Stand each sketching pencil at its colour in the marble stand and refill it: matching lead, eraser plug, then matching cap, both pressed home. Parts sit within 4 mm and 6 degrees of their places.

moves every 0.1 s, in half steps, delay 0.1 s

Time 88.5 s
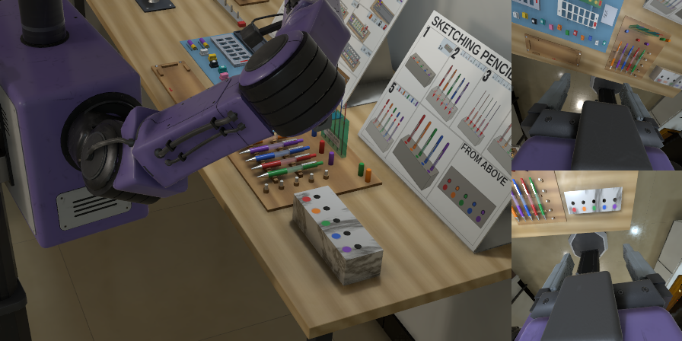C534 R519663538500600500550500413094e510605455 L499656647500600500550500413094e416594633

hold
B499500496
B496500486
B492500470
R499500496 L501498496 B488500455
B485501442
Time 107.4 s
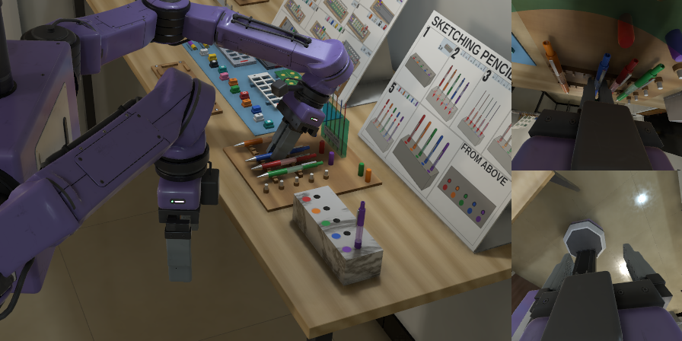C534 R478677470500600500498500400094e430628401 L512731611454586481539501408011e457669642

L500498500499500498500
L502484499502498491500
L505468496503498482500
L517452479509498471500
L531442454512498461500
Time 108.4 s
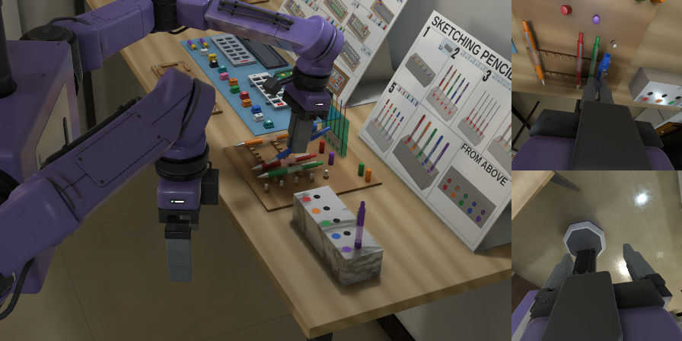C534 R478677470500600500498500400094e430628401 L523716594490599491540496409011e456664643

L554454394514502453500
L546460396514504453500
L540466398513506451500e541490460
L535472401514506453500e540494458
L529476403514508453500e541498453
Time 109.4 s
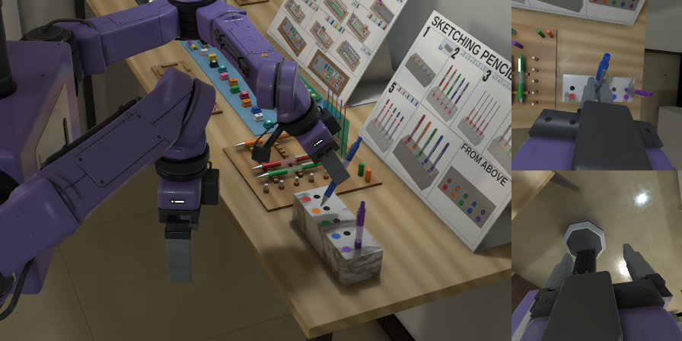C534 R478677470500600500498500400094e430628401 L539703552555583510527493404011e473659624

L516490415516512454500e536510434
L512498439516512454500
L509506466517512456500
L506510490513510463500
L504510499511508472500
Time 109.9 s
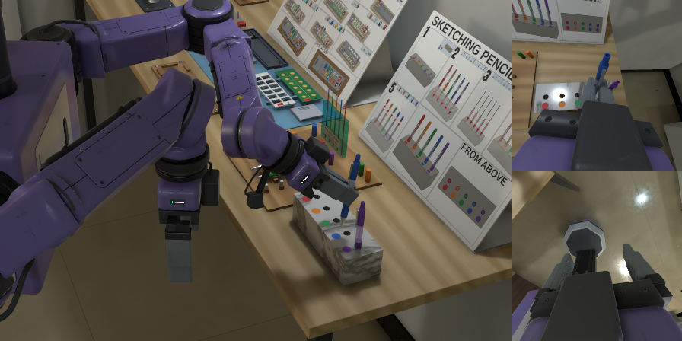C534 R478677470500600500498500400094e430628401 L542702538580559513517498402011e480660613

L502508501506504484500
hold
hold
hold
hold
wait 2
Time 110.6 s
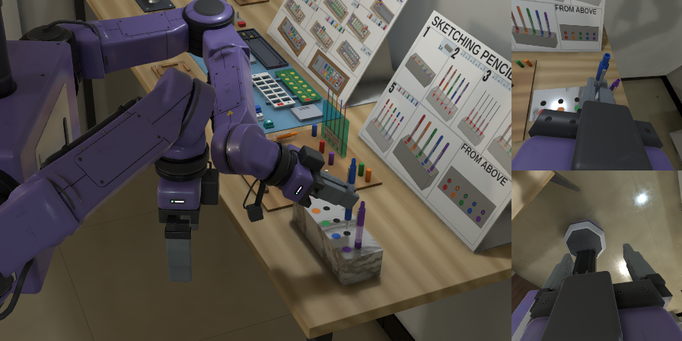C534 R478677470500600500498500400094e430628401 L542703538585550513515500401011e480662613

L500508500
L500518500
L498536501
L498550501
L500558500e502532493
L501558502
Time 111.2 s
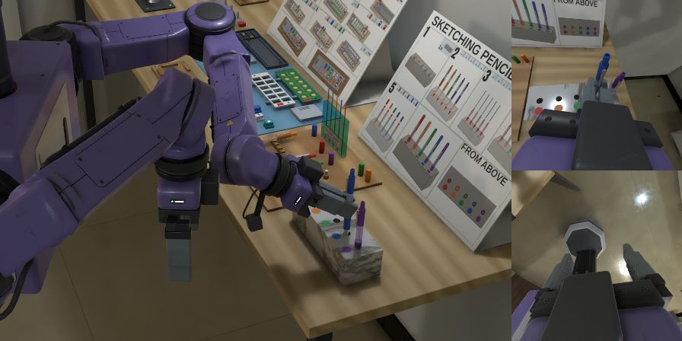C534 R478677470500600500498500400094e430628401 L542709538585550513515500401011e480664612

L498552501
L498536501
L498520499
hold
hold
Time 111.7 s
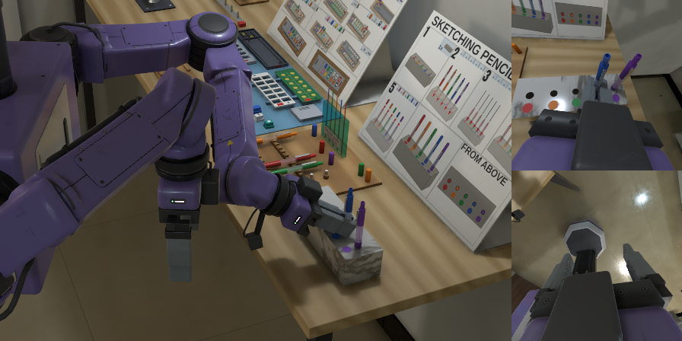C534 R478677470500600500498500400094e430628401 L543718538586550513515500401011e481669611

hold
L498500501
L498500501500500500511
hold
hold
hold
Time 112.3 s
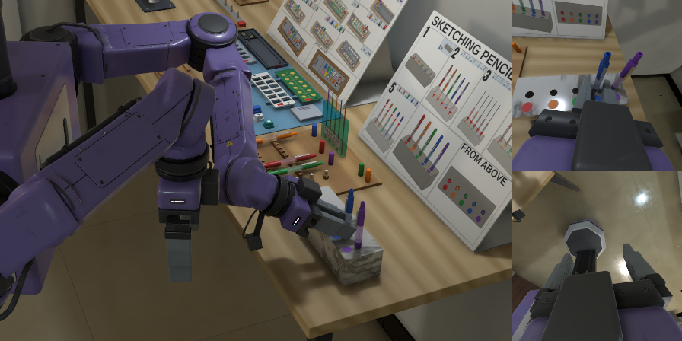C534 R478677470500600500498500400094e430628401 L542718538586550513515500401022e481669611

L498498499
L481490497498498507500
L462480498494496516500
L455478508489494528500
L458480522485492535500
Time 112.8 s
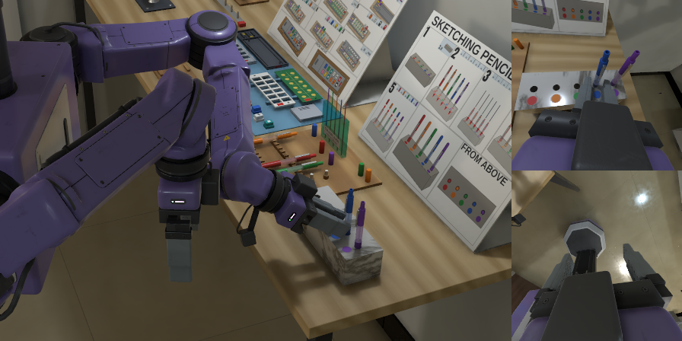C534 R478677470500600500498500400094e430628401 L539716538583555513516499401022e481668612

L468486534482490542500e480486547
L474488542481490545500
L479490545482490546500
L480492547481490545500
L481494551482490546500
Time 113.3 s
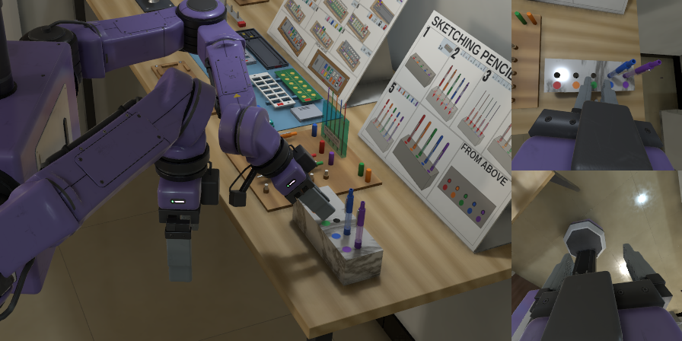C534 R478677470500600500498500400094e430628401 L532713545561578509524492403022e476664620

L480496557482490546500
L480500564484492548500e467498544
L480502570484494548500e465504545
L477506575486496547500e464506543
L478508581486496547500e464504541
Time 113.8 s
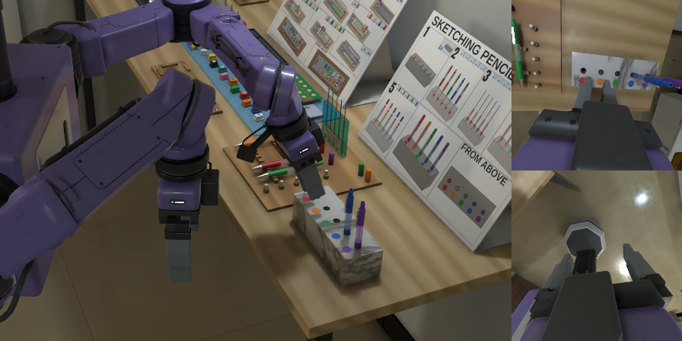C534 R478677470500600500498500400094e430629401 L528713558531595501532490406022e470663630

L478512587486496547500e468504534
L478514593487496549500e467504532
L479516597488498549500e472508526
L478518601488500549500
L478518601488500549500
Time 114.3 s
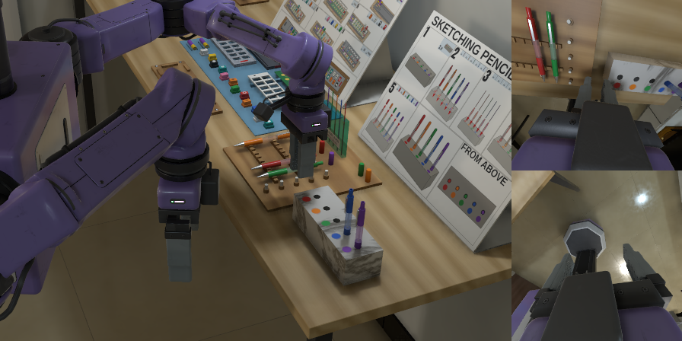C534 R478677470500600500498500400094e430628401 L523716577497600491537493408022e462664637

L480518601488500549500
L481522588490500548500
L483526573489500544500
L485530545492500538500
L491528521493500529500e519514480
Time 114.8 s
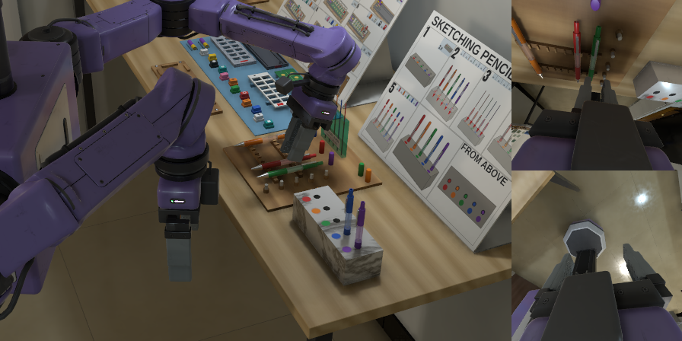C534 R478677470500600500498500400094e430629401 L519720596463591482539498408022e461664638

L495520504497500518500e520516482
hold
hold
hold
hold
hold
